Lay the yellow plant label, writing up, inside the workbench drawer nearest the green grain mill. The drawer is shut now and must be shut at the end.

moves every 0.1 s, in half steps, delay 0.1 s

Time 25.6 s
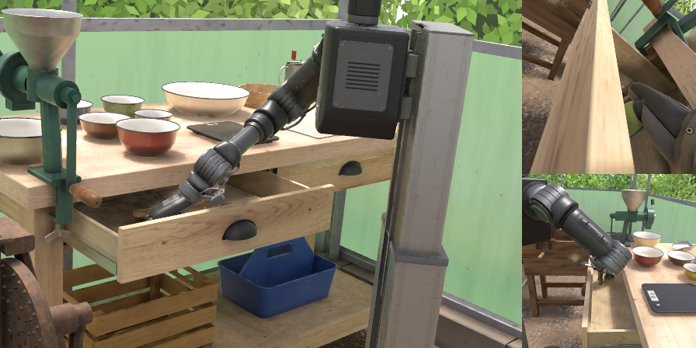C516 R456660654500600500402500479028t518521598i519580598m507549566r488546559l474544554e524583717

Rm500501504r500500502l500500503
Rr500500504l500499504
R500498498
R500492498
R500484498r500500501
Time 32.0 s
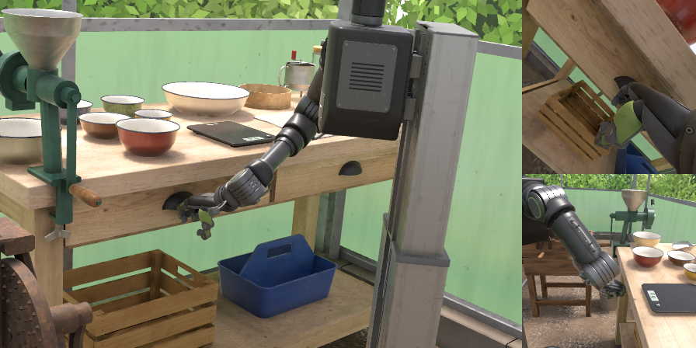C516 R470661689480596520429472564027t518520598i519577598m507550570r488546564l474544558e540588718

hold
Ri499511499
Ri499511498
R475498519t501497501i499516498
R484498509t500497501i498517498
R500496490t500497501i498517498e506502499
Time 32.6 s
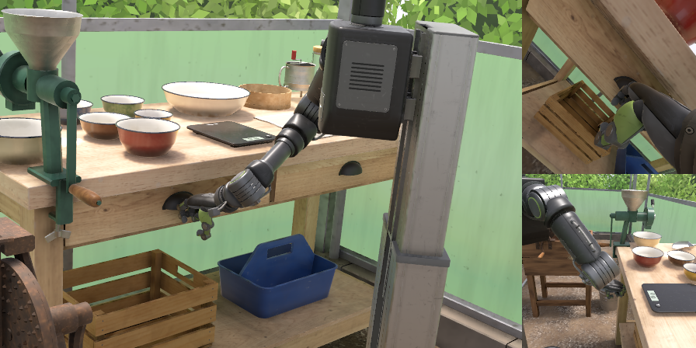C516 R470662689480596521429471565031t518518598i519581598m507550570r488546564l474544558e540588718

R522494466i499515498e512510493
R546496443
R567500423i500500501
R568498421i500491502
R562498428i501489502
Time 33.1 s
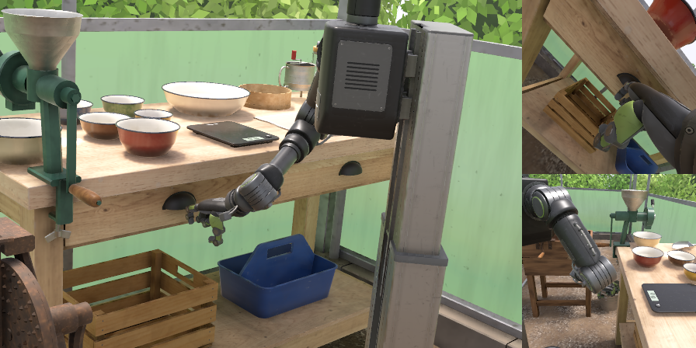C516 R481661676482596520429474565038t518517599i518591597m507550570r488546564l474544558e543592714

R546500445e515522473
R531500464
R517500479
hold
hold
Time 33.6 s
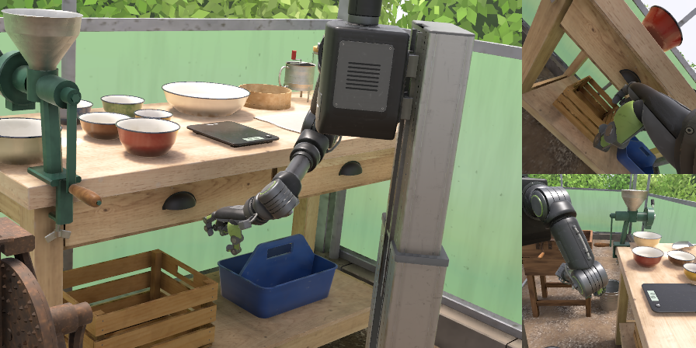C516 R488661668482597519429474565034t518517599i519584598m507550570r488546564l474544558e545596710

hold
hold
hold
hold
R498500500
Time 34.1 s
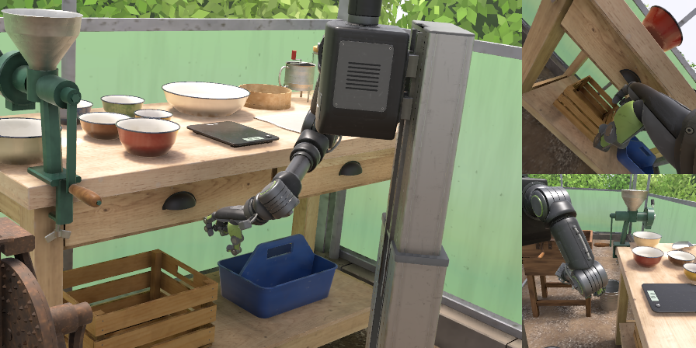C516 R488661668483597519429474565034t518517599i519584598m507550570r488546564l474544558e545596710

hold
hold
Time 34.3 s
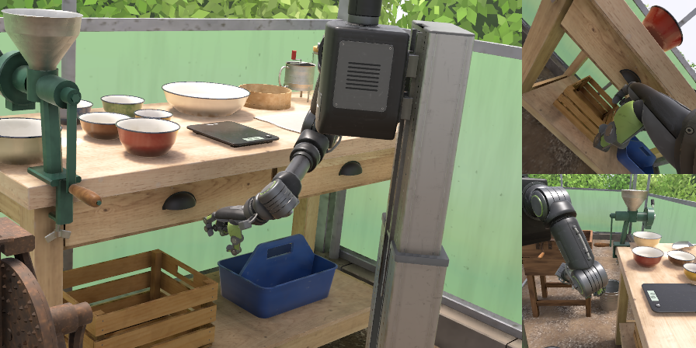C516 R488661668483597519429474565034t518517599i519584598m507550570r488546564l474544558e545596710

hold
hold
hold
hold
hold
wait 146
done
